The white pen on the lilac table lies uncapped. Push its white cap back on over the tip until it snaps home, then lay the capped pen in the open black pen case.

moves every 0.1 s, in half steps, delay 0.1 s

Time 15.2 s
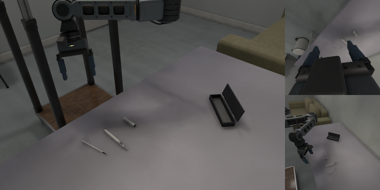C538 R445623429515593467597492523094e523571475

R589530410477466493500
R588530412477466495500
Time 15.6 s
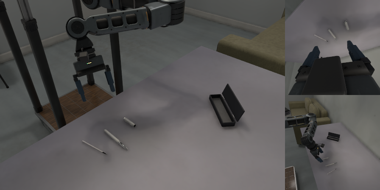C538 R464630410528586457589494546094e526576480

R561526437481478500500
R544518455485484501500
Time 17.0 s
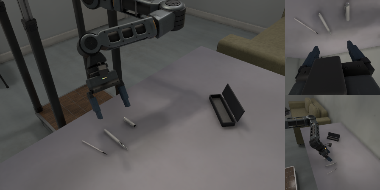C538 R474634400533582452582500557094e527581481

R498508501506496504460
R497520497515494512460e493508492
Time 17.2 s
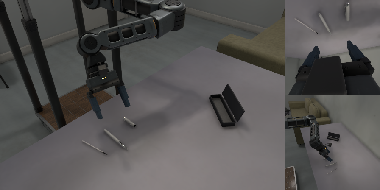C538 R474635399532583454582500558094e527582481

R494534494524492521460
R492542490533490527460
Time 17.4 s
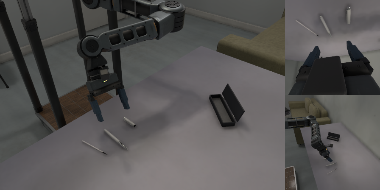C538 R474639399527589462580501560082e526583480

R492550490538490529460
R490552489538488531460
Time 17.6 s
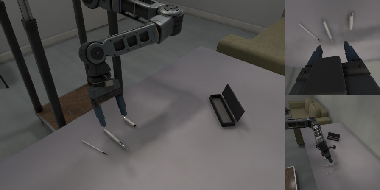C538 R473645397519595476577501563064e524587477

R490552491536488532462
R490552491533490529500
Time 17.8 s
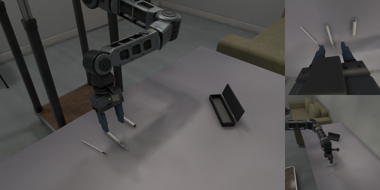C538 R472651396508599491574500567046e521592475

R494546496520494516500
R496538499506498506500
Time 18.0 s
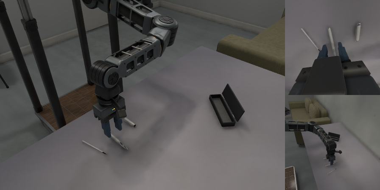C538 R471657395501600500572500569028e518596473

R498520501
hold
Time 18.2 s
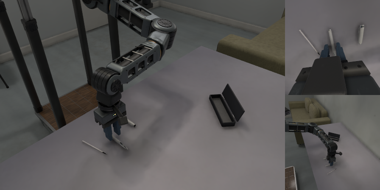C538 R471660395500600500572500569026e518598473

R500496500
hold
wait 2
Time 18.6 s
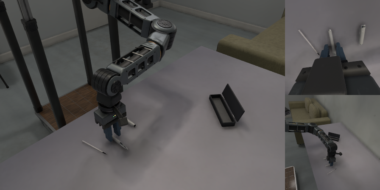C538 R471660395500600500572500569026e518598473

R501496502
hold
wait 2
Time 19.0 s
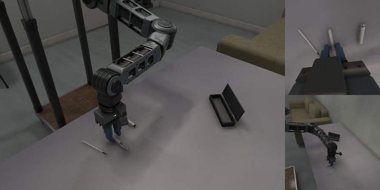C538 R472659395500600500572500569026e518598473

R499500503
R499504503e499498498
R498506505e499498498
